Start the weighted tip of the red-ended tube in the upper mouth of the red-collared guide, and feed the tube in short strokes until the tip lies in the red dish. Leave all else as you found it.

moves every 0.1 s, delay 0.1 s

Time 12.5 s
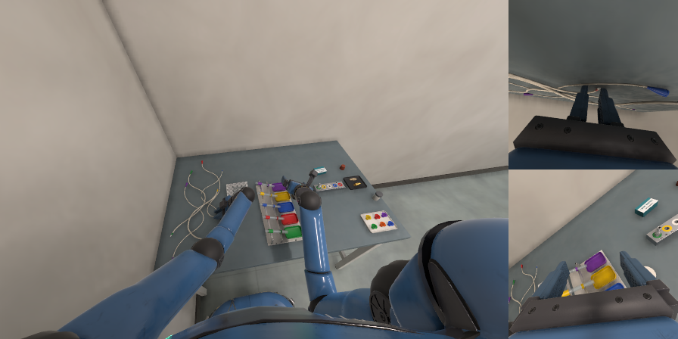C548 R547665377497558582595528484094e551657253 L450705353429570493510500400021e464638286

L497488500498504475500
L496489500498505472500
L495490500498505472500
L494492500497505472500
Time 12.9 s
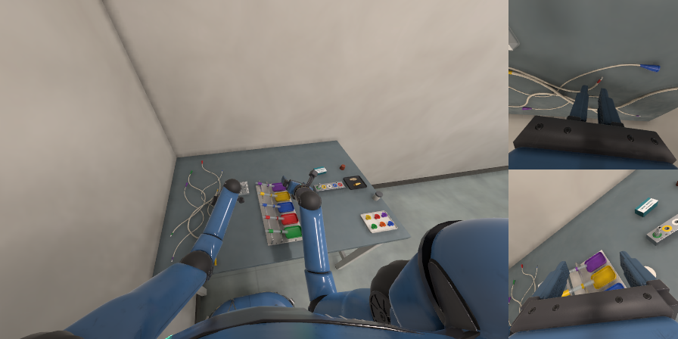C548 R547665377497558582595528484094e551657253 L449700353453588494504496400021e455645278

L494494501497505471500
L494495501497505471500
L493495501498505471500
L492496501498505471500
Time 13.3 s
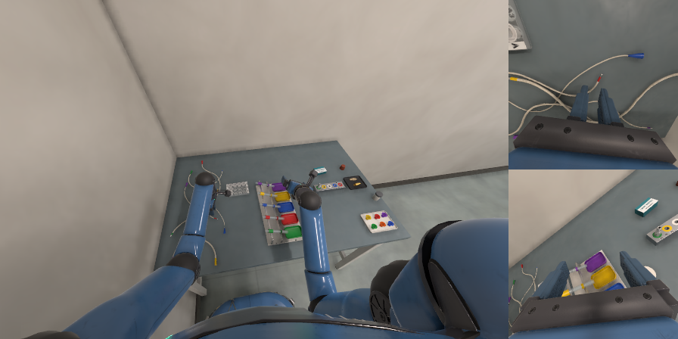C548 R547665377497558582595528484094e551657253 L446697353500600492491492401021e445645278

L492497501497505471500
L492498502497505471500
L492498501498505471500
L492499501498504474500
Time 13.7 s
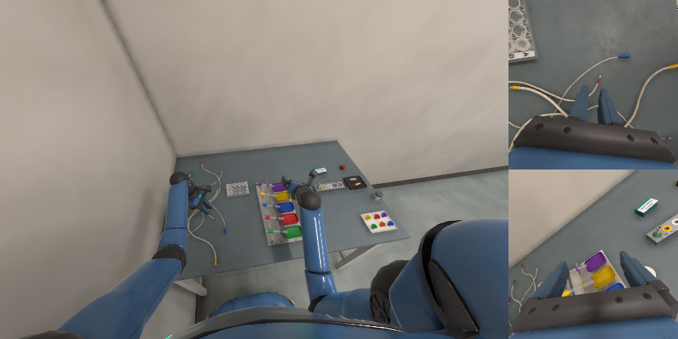C548 R547664377497558582595528484094e551657253 L443695354543589487480495402021e434641283

L493500501498504479500
L495499501499502487500
L498499500
hold
